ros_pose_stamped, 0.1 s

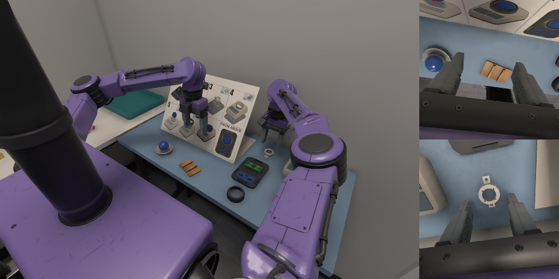R 648 -87 860, 0 0 -100, 6 100 0, 52. L 492 164 931, 0 0 -100, -6 -100 0, 72. Base. Camera 15 -242 1348, 65 46 -61, 57 -82 -2
right_pose: {position: {x: 0.6485, y: -0.0866, z: 0.8600}, orientation: {x: -0.031, y: -1.000, z: 0.001, w: 0.001}}
right_gripper: {position: 0.0521}
left_pose: {position: {x: 0.4915, y: 0.1639, z: 0.9314}, orientation: {x: -1.000, y: 0.028, z: 0.000, w: 0.001}}
left_gripper: {position: 0.0722}
base: {forward: 0.0000, left: 0.0000, turn_left: 0.000}

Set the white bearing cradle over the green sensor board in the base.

right_pose: {position: {x: 0.6486, y: -0.0865, z: 0.8428}, orientation: {x: -0.027, y: -1.000, z: 0.002, w: 0.002}}
left_pose: {position: {x: 0.4914, y: 0.1638, z: 0.9314}, orientation: {x: -1.000, y: 0.028, z: 0.000, w: 0.002}}
base: {forward: 0.0001, left: 0.0000, turn_left: 0.000}
